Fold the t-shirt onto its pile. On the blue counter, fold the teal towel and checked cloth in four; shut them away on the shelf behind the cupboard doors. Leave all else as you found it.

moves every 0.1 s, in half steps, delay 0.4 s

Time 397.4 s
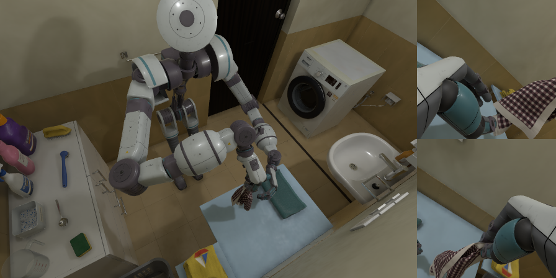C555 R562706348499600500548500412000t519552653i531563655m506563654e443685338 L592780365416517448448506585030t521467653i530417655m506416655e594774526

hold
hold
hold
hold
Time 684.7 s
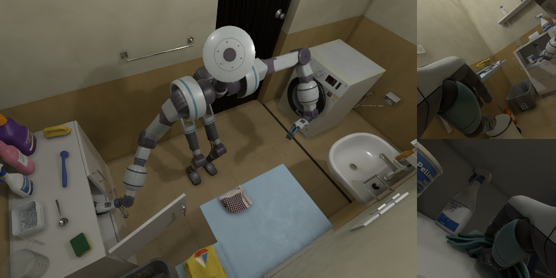C555 R330880355422558475445418482005t521544654i529570655m505569655e418809465 L680819492458577452550564558024t521464653i530420654m506419654e673710583

R501486502498500507500
R501478504497500510500
R501472504496500512500
R502470506494500513500
R503468507495498515500
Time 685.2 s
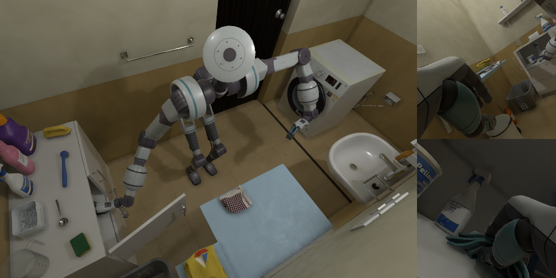C555 R330879355422557475446418483004t521546654i529571655m505570656e418809465 L680819492458577452550564558024t521464653i530420654m506419654e673710583

R502468510497498514500
R502470510496498512500
R501478508495498510500
R501486508497498508500
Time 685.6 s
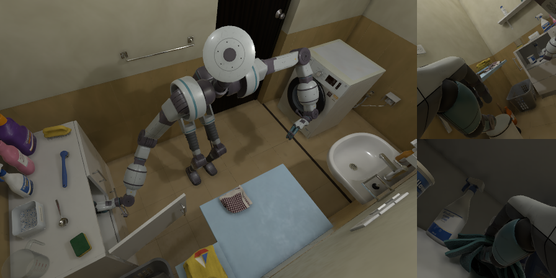C555 R330873356417549473453413485004t521546654i529571655m505570656e417808466 L680819492458577452550564558024t521464653i530420654m506419654e673710583

R500492504
R501496502499500503500
hold
hold
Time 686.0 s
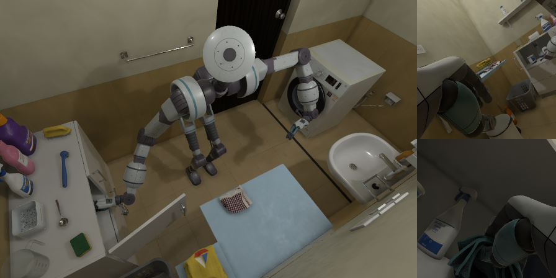C555 R331867358414542471460409487004t521546654i529571655m505570656e416807469 L680819492458577452550564558024t521464653i530420654m506419654e673710583

hold
hold
hold
hold
